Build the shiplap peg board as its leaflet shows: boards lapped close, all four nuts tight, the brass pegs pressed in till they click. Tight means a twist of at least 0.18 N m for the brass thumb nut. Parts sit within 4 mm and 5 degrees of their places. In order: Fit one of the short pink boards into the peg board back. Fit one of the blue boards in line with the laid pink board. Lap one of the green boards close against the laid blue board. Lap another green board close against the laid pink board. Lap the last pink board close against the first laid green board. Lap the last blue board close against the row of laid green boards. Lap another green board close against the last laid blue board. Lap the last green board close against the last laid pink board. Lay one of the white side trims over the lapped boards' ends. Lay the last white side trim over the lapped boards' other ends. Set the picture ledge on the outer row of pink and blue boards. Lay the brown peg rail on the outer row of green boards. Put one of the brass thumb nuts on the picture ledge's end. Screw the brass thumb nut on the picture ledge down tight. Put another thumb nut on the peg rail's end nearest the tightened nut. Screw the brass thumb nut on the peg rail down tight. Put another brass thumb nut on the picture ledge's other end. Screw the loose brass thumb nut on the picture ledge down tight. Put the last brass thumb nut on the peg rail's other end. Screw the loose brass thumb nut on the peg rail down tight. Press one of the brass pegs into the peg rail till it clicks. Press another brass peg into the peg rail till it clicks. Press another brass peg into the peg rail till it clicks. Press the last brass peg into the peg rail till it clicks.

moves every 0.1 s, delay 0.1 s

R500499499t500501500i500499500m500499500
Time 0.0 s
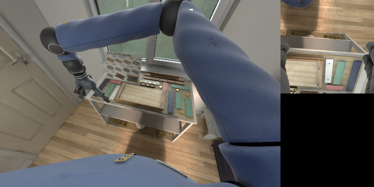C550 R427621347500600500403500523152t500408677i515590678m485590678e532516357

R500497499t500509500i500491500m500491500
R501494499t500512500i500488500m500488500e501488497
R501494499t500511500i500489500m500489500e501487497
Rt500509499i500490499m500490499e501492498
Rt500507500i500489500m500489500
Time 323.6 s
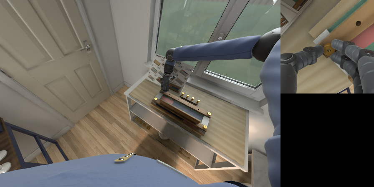C550 R559669410500600500504500400014t500482676i515518679m485518678e631537344

R501498500500551500500
R501498499500551500500
R501498499499552500500e505517498
R500499499499552500500
R500498499500551500500
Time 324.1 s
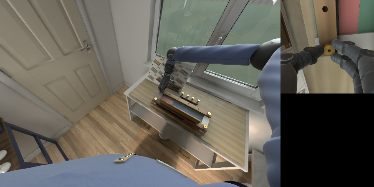C550 R560668410499600500422499438014t500482676i515518679m485519678e635545342

R500499499500550500500
R500499499500550500500e502513499
R499499499500549500500
R499498499500549500500
R499499499500550500500
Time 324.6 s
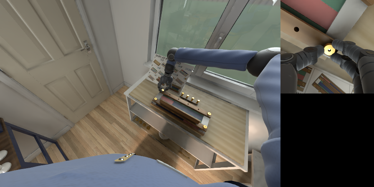C550 R560669409499600500403499524014t500482676i515519679m485518678e637553340

R499499499499550500500e500514499
R499498499500550500500
R498499499500550500500
R498499499500550500500e500513499
R498499500500547500500t500507498i500491497m500494498
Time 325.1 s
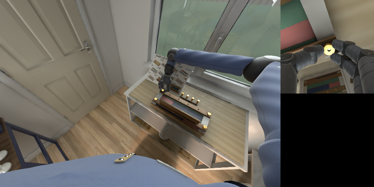C550 R560669409500600500460500592014t500482676i515518679m485518678e638561339

R499499500500535500500t500503499i500497499m500498499e499499501
Rt500500499i500501500m500501500
R500499500500488499500t500499499i500503500m500503500
R501499500500464499500t500498500i500504500m500504500
R501498500501452500500t500497500i500505500m500505500e499490502
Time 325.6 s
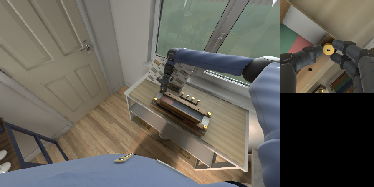C550 R559669409500600500500500600017t500480676i515520679m485518678e638560340

R500498500501449500500t500495500i500505499m500505500
R499498500500449500500t500496500m500503500e497487503
R499499500500450500500i500501499
R500498501500451500500i500499500
R500498501500451500500
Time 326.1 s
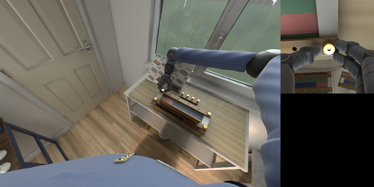C550 R560668409500600500422500563027t500475676i515525678m485524678e637553340

R499498501501450500500e496485504
R498498501501450500500
R498498500501450499500
R498500500500450499500e494487504
R498498501500450500500
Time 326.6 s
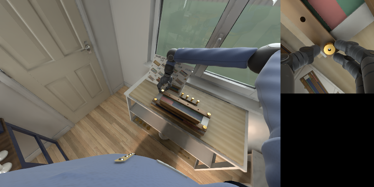C550 R560670410500600500403500477027t500475676i515524678m485524678e635548342

R498498501500449500500
R498497500500448500500e492484504
R498498499501448500500
R497498500501448500500e490481504
R497499499500448500500
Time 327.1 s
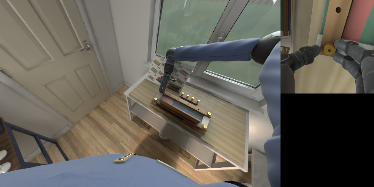C550 R559668411500600500461500408027t500475676i515524678m485524678e632538343

R497498499500448500500
R497498498501449500500
R497499498501449500500e488483504
R498499498500448500500
R498498498500448500500
